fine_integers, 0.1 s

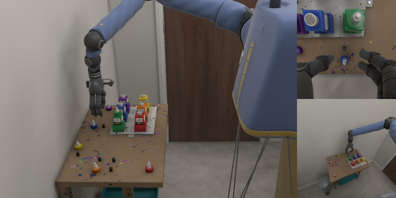R 813 -169 113, -1 0 -100, 8 100 0, 57, tips 0 -41 176, 15 39 178, -15 39 178. Base. Camera 412 1325 946, 9 -88 -46, -100 -7 -6
81313,-16858,11349,-1305,-31283,-5,5746,0,-4066,17632,1517,3916,17753,-1517,3945,17793,0,0,0

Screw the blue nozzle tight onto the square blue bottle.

84603,-17545,9462,3773,-31166,36,5796,0,-4135,17622,1517,3924,17744,-1517,4005,17784,0,4,0
